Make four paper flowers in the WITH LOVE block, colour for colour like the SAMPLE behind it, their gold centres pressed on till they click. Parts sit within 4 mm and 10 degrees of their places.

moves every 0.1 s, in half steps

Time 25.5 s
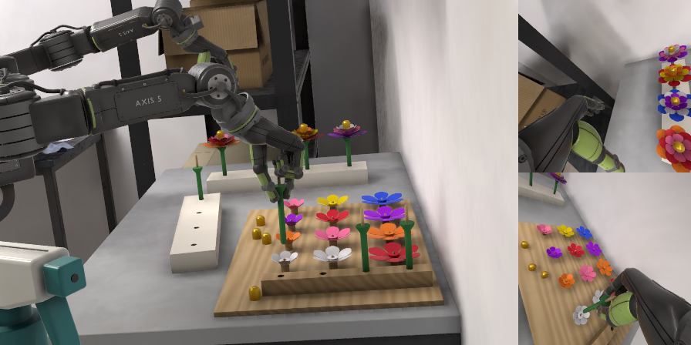C514 R497586556500600500588500547000t515536624i516557626m507544566r490541559l478541554e408542512 L468562729500600501419500441096t515512623i521394624m504394625r487393622l472396602e374531732

R448498593500466500500
R448500593500464500500
R450498592501464502500
R450498592501464502500
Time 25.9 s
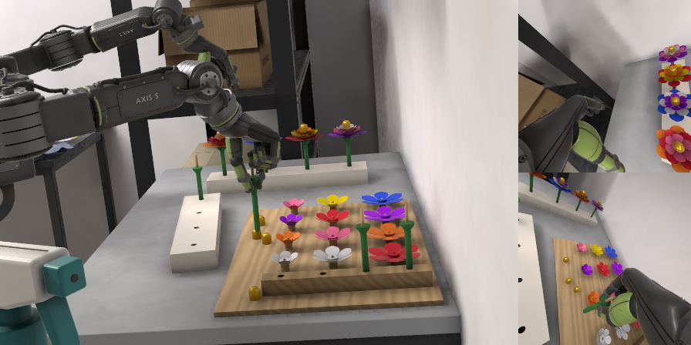C514 R487587576500600499573500569000t515536624i516556626m507544566r490541559l478541554e410542513 L468562729500600501419500441096t515512623i521394624m504394625r487393622l472396602e374531732

R447498591502464499500
R449498590502464499500e533508513
R448496593501466502500
R448496593501466502500
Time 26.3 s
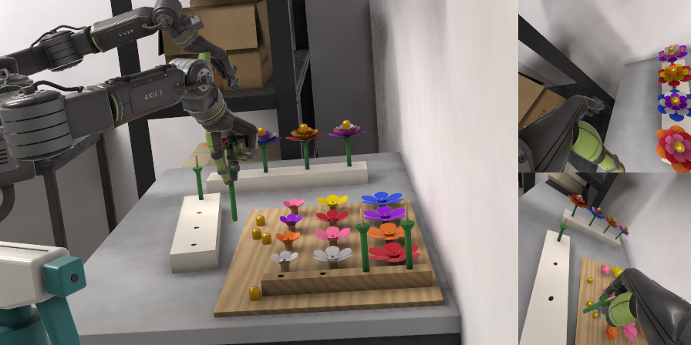C514 R476587596500600500552500586000t515536624i516556626m507544566r490541559l478541554e417542516 L468563729500600501419500441096t515512623i521394624m504394625r487393622l472396602e374531732

R446498594500468500500
R448500593500470500500
R447498591500474500500
R450498588502476499500
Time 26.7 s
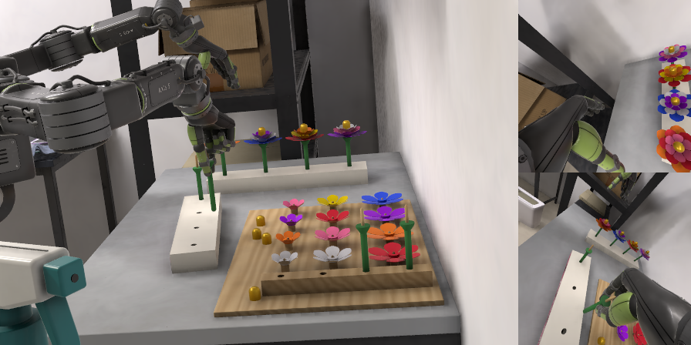C514 R465587616500600499531501595000t515536624i516556626m507544566r490541559l478541554e429542523 L468563729500600501419500441096t515512623i521394624m504394625r487393622l472396602e374531732

R459498570502482499500
R471498550500488500500
R484496526
hold
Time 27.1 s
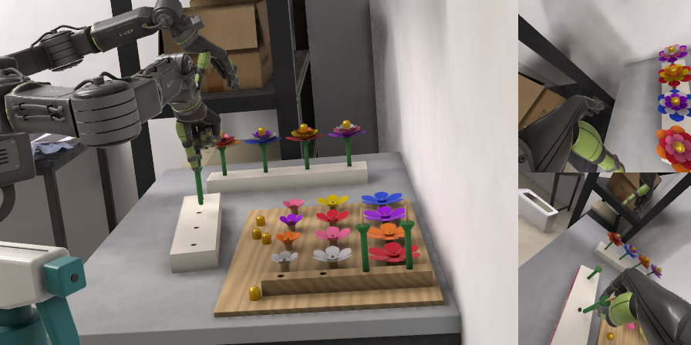C514 R458587627500600499522501598000t515536624i516556626m507544566r490541559l478541554e437543530 L468563729500600501419500441096t515512623i521394624m504394625r487393622l472396602e374531732

R496498500503500501500
R497498499
hold
R498498501
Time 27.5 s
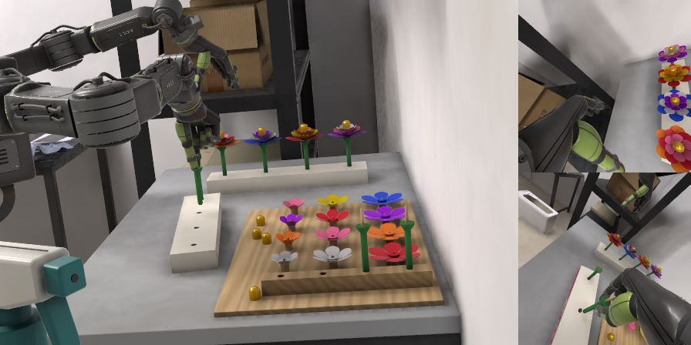C514 R458587627500600500521500598000t515536624i516556626m507544566r490541559l478541554e437543530 L468562728500600501419500441096t515512623i521394624m504394625r487393622l472396602e374531732

R494508501504500498500
R488516499508500498500
R490516498 L496498500
R495514498
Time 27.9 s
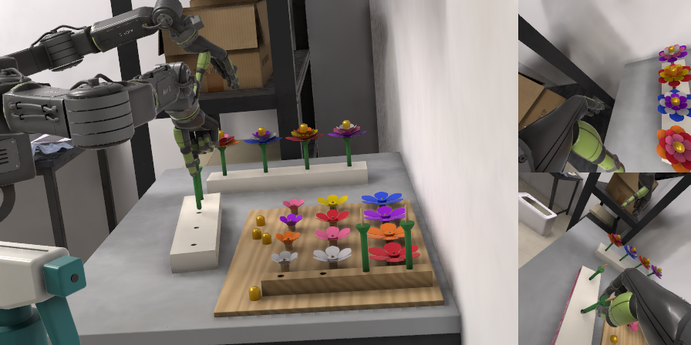C514 R457590627500600504522496598000t515536624i516556626m507544566r490541559l478541554e435543528 L468562729500600501419500441096t515512623i521394624m504394625r487393622l472396602e374531732

R498512501
R498510501
R498506501
hold
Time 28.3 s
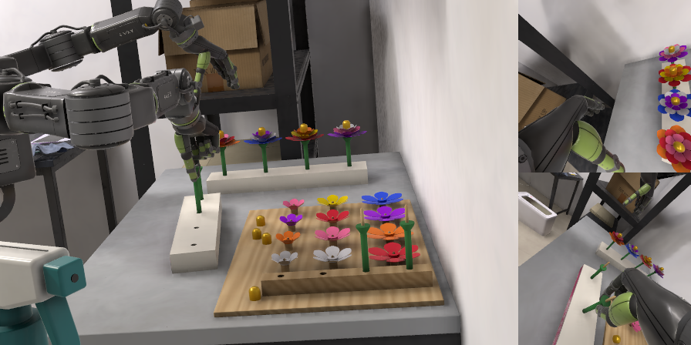C514 R457592627500600504522496598000t515536624i516556626m507544566r490541559l478541554e435544528 L468563729500600501419500441096t515512623i521394624m504394625r487393622l472396602e374531732

hold
hold
R496508500
R496520500
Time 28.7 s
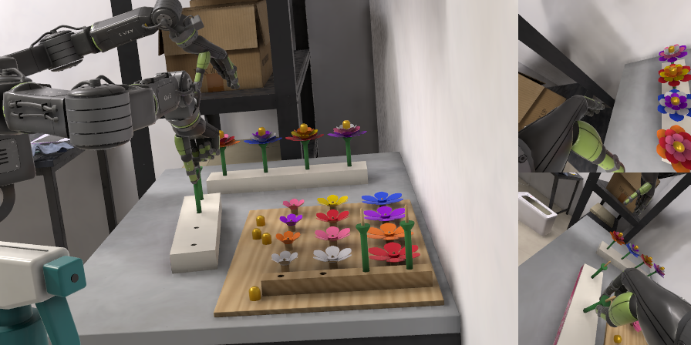C514 R457594627500600504522496598000t515536624i516556626m507544566r490541559l478541554e435544528 L468563729500600501419500441096t515512623i521394624m504394625r487393622l472396602e374531732

R498526501
R498522501
R497512499
hold
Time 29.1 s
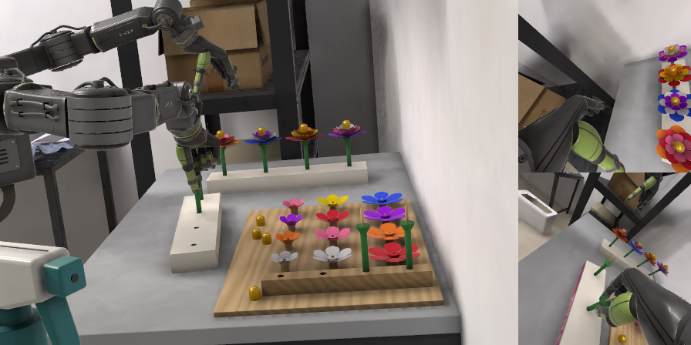C514 R457598627500600504522496598000t515536624i516556626m507544566r490541559l478541554e435544528 L468563729500600501419500441096t515512623i521394624m504394625r487393622l472396602e374531732

hold
R496498502
hold
Rt501505499i501496499
R498496501t500502500i500499500
Rt500499500i500501500
R498494501t500497500i499503500
